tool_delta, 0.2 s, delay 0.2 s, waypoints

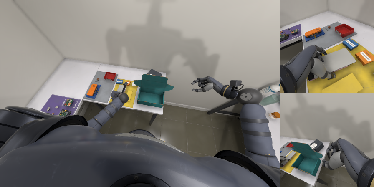R 323 478 297, -70 71 13, 18 0 98, 18, tips 15 24 124, 16 70 125, 6 44 75, -10 40 66, -22 39 60. L -189 749 386, 12 91 39, 96 0 -28, 52, tips 15 -1 124, 15 -92 125, 6 -44 74, -10 -40 66, -21 -39 59. Base. Head 12 62. Camera 767, 0 89 46, 100 0 0

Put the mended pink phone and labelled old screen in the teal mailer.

R500500500499500501499t500500500i500500500m500500499r500500500l501500500 L499500500501500500478t501475499i502525499m500500497r500500497l500500497 B500500500
